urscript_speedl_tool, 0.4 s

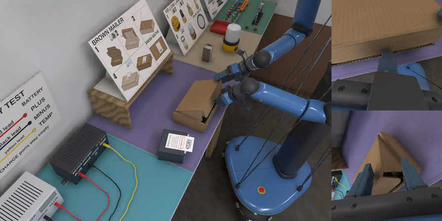R 276 877 987, -70 69 18, 69 59 41, 55. L 252 903 858, -38 82 43, 75 0 66, 0. Base. Camera 1012, 0 75 66, 100 -1 0

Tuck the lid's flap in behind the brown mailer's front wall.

speedl(in_tool([-0.015, 0.045, 0.013, 0.00, 0.00, 0.00]), a=5) # right
rq_move(106) # right
speedl(in_tool([-0.017, -0.004, 0.042, 0.00, 0.00, 0.00]), a=5) # left
rq_move(254) # left
set_base([0.000, 0.000, 0.000])
